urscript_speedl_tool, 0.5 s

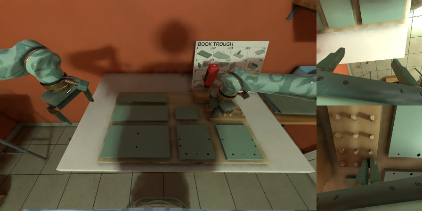R 278 487 355, -1 100 1, 25 1 -97, 6. L -306 369 288, 1 100 0, -35 1 -94, 110. Base. Head 0 50. Camera 554, 0 77 64, 100 0 0

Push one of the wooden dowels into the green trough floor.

speedl(in_tool([-0.120, -0.001, -0.078, -0.01, -0.01, 0.24]), a=5) # right
rq_move(254) # right
speedl(in_tool([0.000, 0.000, 0.000, 0.00, 0.00, 0.00]), a=5) # left
rq_move(0) # left
set_base([0.000, 0.000, 0.000])
set_head([0.00, 0.00])
